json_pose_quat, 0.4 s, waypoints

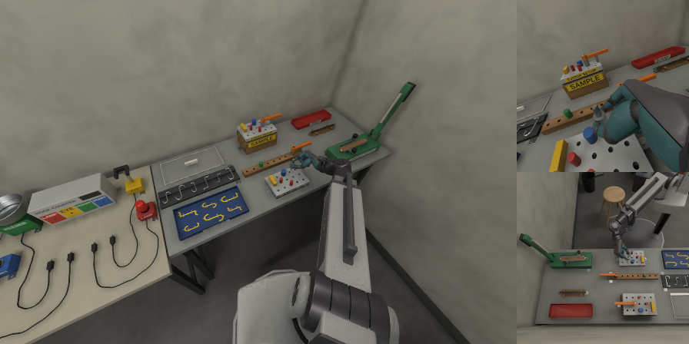R 632 -31 100, 9 81 -57, 99 -11 1, 2, tips 15 31 122, 16 64 123, 7 32 71, -8 28 65, -17 31 56. Base. Camera 30 167 785, 63 -3 -78, -5 -100 0
{"arm": {"position": [0.632, -0.031, 0.100], "rotation": [0.306, -0.659, -0.594, -0.346], "gripper": 0.002, "thumb": [0.015, 0.031, 0.122], "index": [0.016, 0.064, 0.123], "middle": [0.007, 0.032, 0.071], "ring": [-0.008, 0.028, 0.065], "little": [-0.017, 0.031, 0.056]}, "base": [0.000, 0.000, 0.000]}

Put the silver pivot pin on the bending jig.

{"arm": {"position": [0.604, -0.040, 0.082], "rotation": [0.323, -0.633, -0.621, -0.330], "gripper": 0.001, "thumb": [0.017, 0.050, 0.115], "index": [0.018, 0.045, 0.117], "middle": [0.007, 0.031, 0.071], "ring": [-0.008, 0.028, 0.064], "little": [-0.016, 0.031, 0.057]}}
